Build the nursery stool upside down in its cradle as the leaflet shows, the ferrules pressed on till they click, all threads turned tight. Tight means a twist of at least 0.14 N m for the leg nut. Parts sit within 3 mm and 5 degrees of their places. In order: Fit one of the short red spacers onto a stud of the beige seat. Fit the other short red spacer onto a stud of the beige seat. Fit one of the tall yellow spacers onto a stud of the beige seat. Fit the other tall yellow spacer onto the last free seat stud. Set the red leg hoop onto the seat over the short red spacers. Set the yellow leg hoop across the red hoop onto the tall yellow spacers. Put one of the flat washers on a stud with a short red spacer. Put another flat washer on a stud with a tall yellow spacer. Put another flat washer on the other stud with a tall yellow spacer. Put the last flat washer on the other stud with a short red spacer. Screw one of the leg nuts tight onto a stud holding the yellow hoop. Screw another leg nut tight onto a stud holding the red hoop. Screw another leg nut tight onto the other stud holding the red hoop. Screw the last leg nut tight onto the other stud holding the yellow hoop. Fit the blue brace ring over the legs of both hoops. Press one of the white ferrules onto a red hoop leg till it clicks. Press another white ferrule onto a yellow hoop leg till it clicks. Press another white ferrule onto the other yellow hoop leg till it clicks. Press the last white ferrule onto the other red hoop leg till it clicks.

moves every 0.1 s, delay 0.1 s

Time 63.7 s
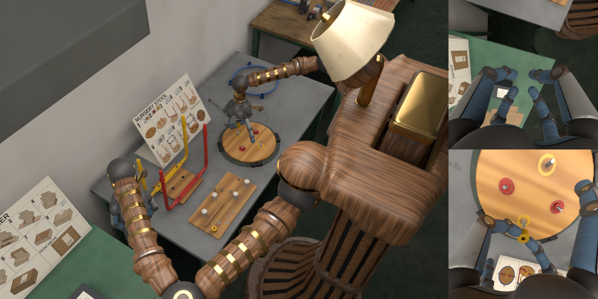C549 R522871616500600500416500446017t500482662i628500669m500518662r372500670e623773623 L429795428500600500589500546039t500530679i530500679m500471679r471500679e479738337

R501512500
R501510499
R501509499
R501508500
R501508500
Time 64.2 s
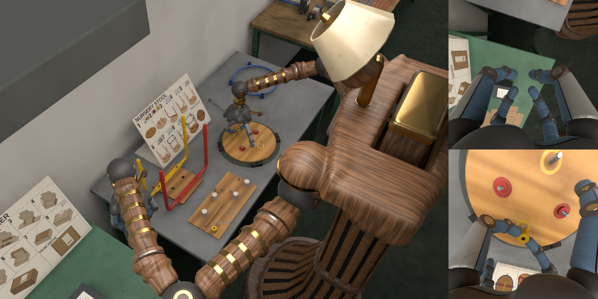C549 R522879616500600500416500446017t500482662i628500669m500518662r372500670e622777621 L429795428500600500589500546039t500530679i530500679m500471679r471500679e479738337

R501509500
R501509500
R501509499e495504498
R501508499e495502499
R501505500
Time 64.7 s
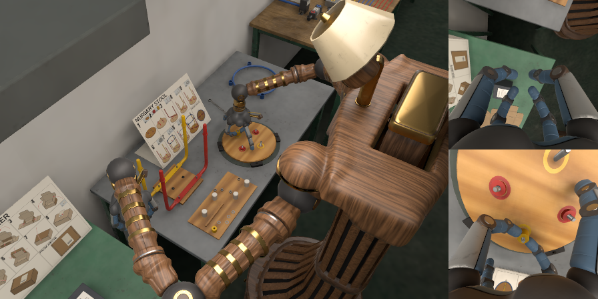C549 R522884616500600500416500446017t500482662i628500669m500518662r372500670e621780620 L429795428500600500589500546039t500530679i530500679m500471679r471500679e479738337

hold
hold
Rt500506496i503500498m499491494r497500498
Rt500502499i501500499m500497498r499500499
Rt500499500i499500500m500501500r501500500
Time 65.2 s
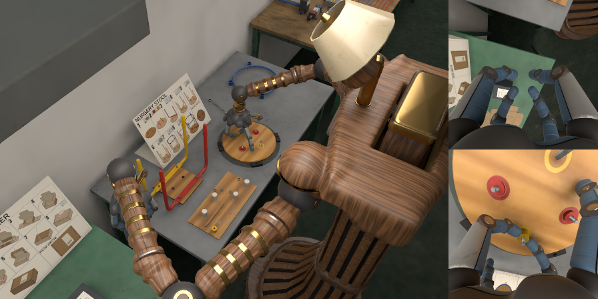C549 R522886616500600500416500446017t500482662i630500668m500519662r371500669e620780620 L429795428500600500589500546039t500530679i530500679m500471679r471500679e479738337

Rt500499500m500501500
Rt500498500i499500501m500501500
Rt500498499m500502499
Rt500494500i503500499m500506500r496500499
Rt500494500i510500494m500506500r493500496
Ri512500492r488500492
Ri512500492r488500491
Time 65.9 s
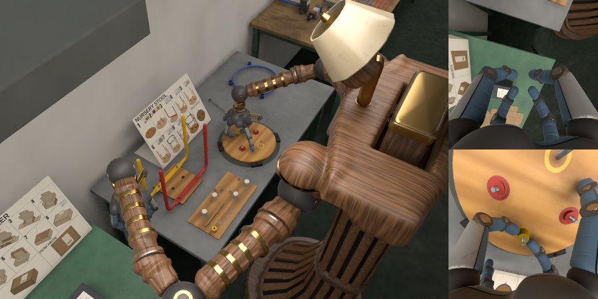C549 R522886616500600500416500446031t500475663i632500667m500525662r369500668e621780620 L429795428500600500589500546039t500530679i530500679m500471679r471500679e479738337

R501498499i508500494r490500493
R501488497i505500496r494500496
R500479492r497500498
R499479475
R497485457
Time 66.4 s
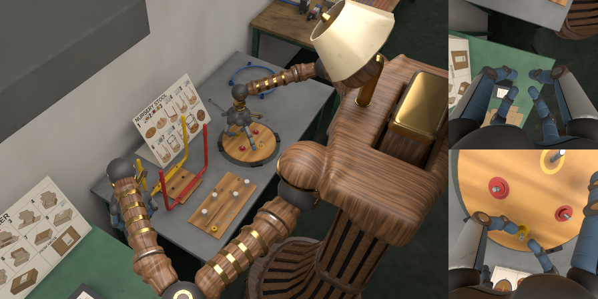C549 R522881614500600500416500446034t500473662i645500658m500527662r355500658e621778621 L429795428500600500589500546039t500530679i530500679m500471679r471500679e479738337

R497491449e488504498
R497495448e485505497
R497496447e483509495
R497497447e481511493
R497497447e479512492
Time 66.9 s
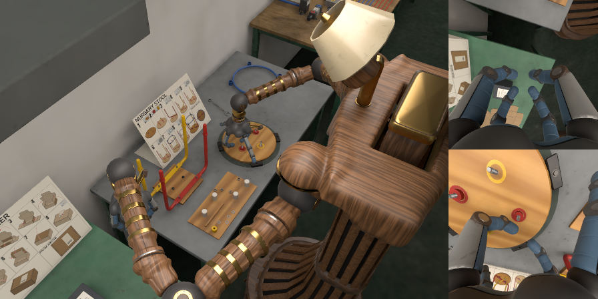C549 R520876587500600500416500446034t500473662i645500658m500527662r355500658e616781620 L429795427500600500589500546039t500530679i530500679m500471679r471500679e479738337

R497496447e477513491
R497495447e475513490
R497495447e473513488
R497495448
R497494448
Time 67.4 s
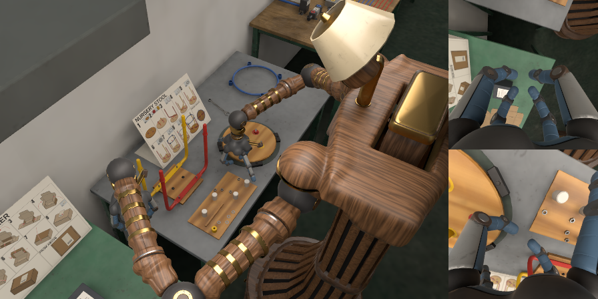C549 R518874557500600500416500446034t500473662i645500658m500527662r355500658e604788614 L429795427500600500589500546039t500530679i530500679m500471679r471500679e479738337

R497494448
R496494448
R493496448e464513478
R490498448e461512475
R488500449e462512471
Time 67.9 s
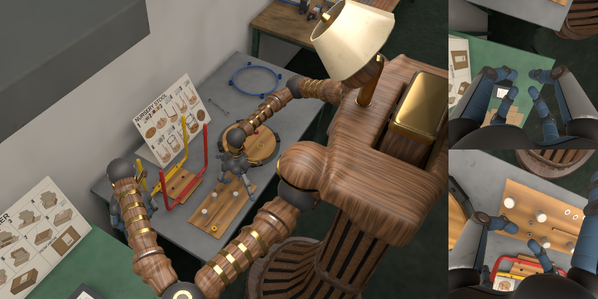C549 R515871528500600500416500446034t500473662i645500658m500527662r355500658e586796604 L429795427500600500589500546039t500530679i530500679m500471679r471500679e479738337

R486502449e463512468
R483503451
R481505452
R479506453
R478508454e467504462
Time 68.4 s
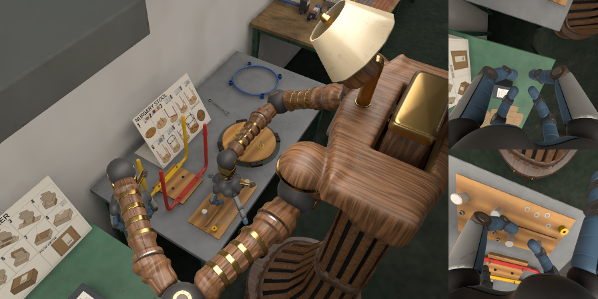C549 R505872500501600501416501446034t500473662i645500658m500527662r355500658e564802585 L429796427500600500589500546039t500530679i530500679m500471679r471500679e479738337

R478509455e468501462
R479509457e473502462
R484511467e481502470
R490512478
R496507490
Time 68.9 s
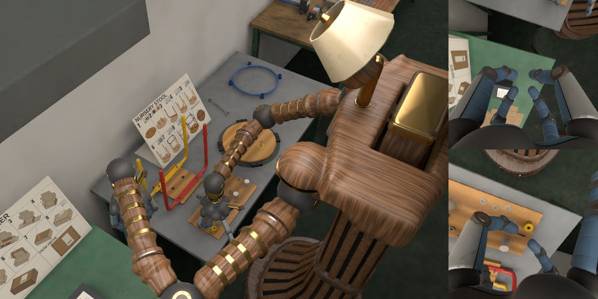C549 R494878476502600501416502446034t500473662i645500658m500527662r355500658e548804564 L428796427500600500589500546039t500530679i530500679m500471679r471500679e479738337

hold
hold
hold
R501506502
R501513503
